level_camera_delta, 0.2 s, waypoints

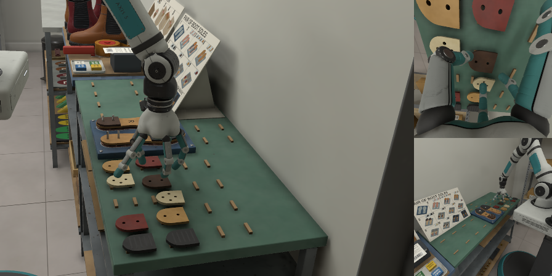R -76 582 1076, 0 100 0, 89 0 -45, 69, tips 0 -42 146, 112 -37 129, 25 34 147, -24 34 147, -113 -37 129. Base. Camera 641, 3 42 91, 100 -8 0

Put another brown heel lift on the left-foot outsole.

R500508500500500500499t500500500i500500500m500500500r500500500l500500500 B500501500
